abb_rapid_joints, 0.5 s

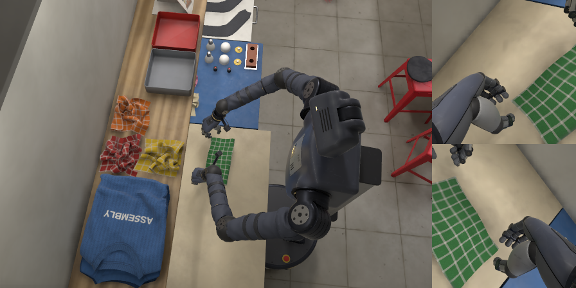R joints 22 42 -54 75 54 -42 -2, 461 -272 76, -25 -6 -97, 85 46 -25, 30, tips 15 24 124, 21 69 126, 4 70 125, -13 71 122, -27 72 110. L joints 46 9 -97 67 28 -51 74, 458 -29 75, -26 -3 -97, -95 18 25, 31, tips 15 -24 124, 21 -70 125, 4 -70 125, -13 -70 121, -28 -72 109. Torso joints 930. Base. Camera 323 505 1784, 6 -39 -92, -98 -19 1
T_ROB_R: MoveAbsJ [22.4,41.8,-53.8,75.2,53.6,-41.7,-2.4], vmax, fine, tool0;
T_ROB_R: g_MoveTo 30.4;
T_ROB_R: Set_thumb [15.0,24.1,124.0];
T_ROB_R: Set_index [20.8,69.4,125.6];
T_ROB_R: Set_middle [3.7,69.6,125.0];
T_ROB_R: Set_ring [-12.8,70.6,121.8];
T_ROB_R: Set_little [-27.3,71.8,109.7];
T_ROB_L: MoveAbsJ [45.7,9.2,-96.9,66.9,28.2,-50.6,74.3], vmax, fine, tool0;
T_ROB_L: g_MoveTo 31.2;
T_ROB_L: Set_thumb [14.9,-23.7,124.3];
T_ROB_L: Set_index [21.2,-70.1,125.0];
T_ROB_L: Set_middle [4.1,-69.8,125.2];
T_ROB_L: Set_ring [-13.0,-70.0,121.4];
T_ROB_L: Set_little [-27.6,-72.4,109.0];
Set_torso [930.5];
Set_base [0.0,0.0,0.0];

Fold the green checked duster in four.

T_ROB_R: MoveAbsJ [22.2,42.2,-53.6,75.7,54.3,-41.3,-3.0], vmax, fine, tool0;
T_ROB_R: g_MoveTo 30.3;
T_ROB_R: Set_thumb [15.2,23.8,124.0];
T_ROB_R: Set_index [20.8,69.5,125.6];
T_ROB_R: Set_middle [3.8,69.7,125.0];
T_ROB_R: Set_ring [-12.7,70.6,121.8];
T_ROB_R: Set_little [-27.3,72.0,109.7];
T_ROB_L: MoveAbsJ [45.7,9.5,-96.8,67.5,27.6,-50.8,74.6], vmax, fine, tool0;
T_ROB_L: g_MoveTo 31.5;
T_ROB_L: Set_thumb [15.1,-23.2,124.3];
T_ROB_L: Set_index [21.1,-70.1,124.9];
T_ROB_L: Set_middle [4.1,-69.4,125.2];
T_ROB_L: Set_ring [-12.9,-70.1,121.4];
T_ROB_L: Set_little [-27.5,-72.9,109.0];
Set_base [-0.1,0.0,0.0];
